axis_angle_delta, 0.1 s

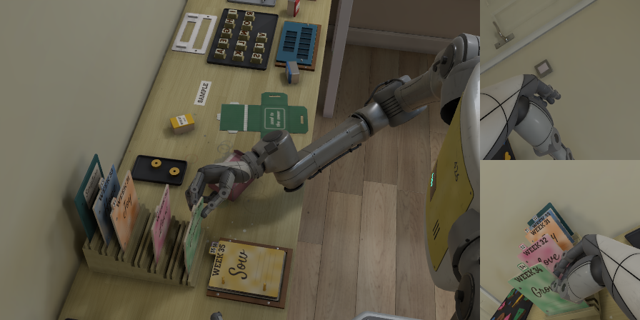R 563 -79 113, 17 95 -25, 99 -16 7, 0, tips 18 44 133, 26 58 133, 6 57 130, -11 43 72. L 486 331 371, 79 -60 12, -61 -79 -2, 104, tips 9 10 133, 25 -112 135, 6 -113 135, -11 -113 131. Base. Camera 360 665 1176, 10 -64 -76, -98 -17 1

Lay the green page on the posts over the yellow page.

right position: -0.2 -0.1 2.6; rotation: -0.77 -0.15 -0.62 0.1; thumb: 0.7 3.4 -1.8; index: -0.4 -1.7 -0.9; middle: -0.1 -1.4 -1.0; ring: 0.0 0.0 0.0
left position: 0.0 0.0 0.0; rotation: 0.37 -0.93 -0.02 0.1
base: 0.0 0.0 0.0
